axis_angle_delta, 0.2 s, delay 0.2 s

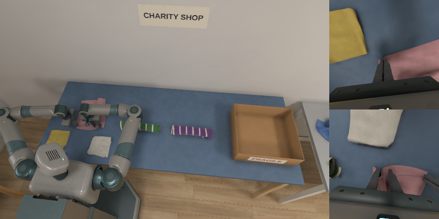R 513 57 845, 5 -1 -100, -6 100 -1, 30. L 505 220 844, 10 1 -99, 99 -3 10, 2. Base. Camera -157 -568 2245, 53 7 -85, 11 -99 -2

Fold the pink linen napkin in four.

right position: 0.0 0.0 1.2; rotation: 0.11 0.86 -0.50 1.0
left position: 0.0 0.0 0.0; gripper: 0.5
base: 0.0 0.0 0.0
